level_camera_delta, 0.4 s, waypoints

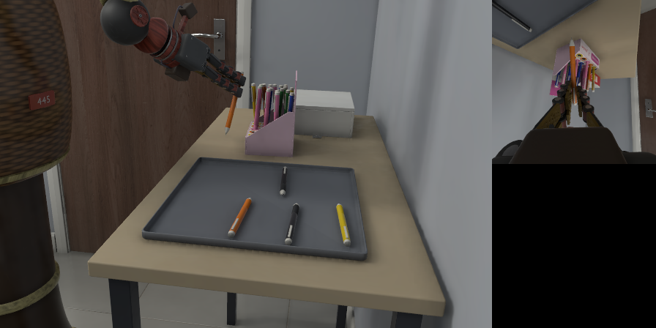R -24 180 992, 64 48 59, -73 15 67, 9. Base. Camera 347, 1 34 94, 100 -2 0

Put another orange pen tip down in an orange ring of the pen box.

R527489522541519470491 B500500500
